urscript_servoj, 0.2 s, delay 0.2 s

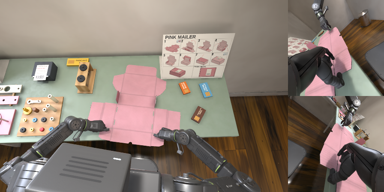R joints 3 58 -48 110 78 -38 -58, 308 -175 18, 2 8 -100, 19 98 9, 28, tips 13 11 91, 13 68 92, 5 37 62, -8 34 56, -18 33 50. L joints -8 49 -29 108 76 -52 -66, 314 181 18, 2 -9 -100, -15 98 -9, 28, tips 13 -11 91, 13 -68 91, 5 -36 62, -8 -34 56, -18 -33 50. Torso joints 894. Base. Camera 133 -88 1042, 39 4 -92, 10 -100 0
servoj([0.0523, 1.0113, -0.8299, 1.9209, 1.3697, -0.6550, -1.0100]) # right
rq_move(165) # right
set_thumb([0.013, 0.011, 0.091]) # right
set_index([0.013, 0.068, 0.092]) # right
set_middle([0.005, 0.037, 0.062]) # right
set_ring([-0.008, 0.034, 0.056]) # right
set_little([-0.018, 0.033, 0.050]) # right
servoj([-0.1342, 0.8477, -0.4978, 1.8867, 1.3330, -0.9023, -1.1517]) # left
rq_move(165) # left
set_thumb([0.013, -0.011, 0.091]) # left
set_index([0.013, -0.068, 0.091]) # left
set_middle([0.005, -0.036, 0.062]) # left
set_ring([-0.008, -0.034, 0.056]) # left
set_little([-0.018, -0.033, 0.050]) # left
set_torso([0.894])
set_base([0.000, 0.000, 0.0000])

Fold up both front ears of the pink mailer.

servoj([0.0496, 0.9685, -0.8466, 1.8622, 1.3698, -0.6410, -1.0525]) # right
servoj([-0.1224, 0.8071, -0.5220, 1.8166, 1.3314, -0.8861, -1.2040]) # left
set_middle([0.006, -0.036, 0.062]) # left
set_ring([-0.008, -0.034, 0.055]) # left
set_little([-0.018, -0.032, 0.050]) # left
set_base([0.000, 0.000, 0.0001])
